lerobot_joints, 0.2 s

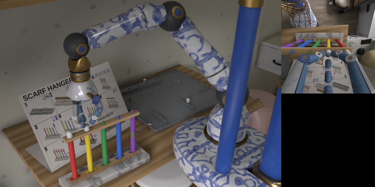R joints -31 38 57 81 -29 78 28, 257 461 252, -4 0 -100, 51 86 -2, 18, tips 0 -17 147, 15 8 147, -15 9 147. Torso joints 587. Base. Camera -531 822 834, 70 -51 -49, -59 -81 0
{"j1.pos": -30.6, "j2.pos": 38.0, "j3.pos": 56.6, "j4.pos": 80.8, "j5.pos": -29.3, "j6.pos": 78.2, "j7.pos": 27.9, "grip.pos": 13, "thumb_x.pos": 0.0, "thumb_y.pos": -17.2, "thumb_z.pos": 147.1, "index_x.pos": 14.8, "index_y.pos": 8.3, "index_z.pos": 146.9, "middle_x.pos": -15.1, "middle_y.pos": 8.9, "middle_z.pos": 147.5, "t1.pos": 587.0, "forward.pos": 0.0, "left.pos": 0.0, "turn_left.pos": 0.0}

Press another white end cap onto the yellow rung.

{"j1.pos": -30.7, "j2.pos": 37.7, "j3.pos": 56.6, "j4.pos": 79.9, "j5.pos": -29.0, "j6.pos": 79.2, "j7.pos": 27.6, "grip.pos": 6, "thumb_x.pos": 0.0, "thumb_y.pos": -11.2, "thumb_z.pos": 146.1, "index_x.pos": 9.8, "index_y.pos": 5.3, "index_z.pos": 145.9, "middle_x.pos": -9.1, "middle_y.pos": 4.9, "middle_z.pos": 146.4, "t1.pos": 587.0, "forward.pos": 0.0, "left.pos": 0.1, "turn_left.pos": 0.0}
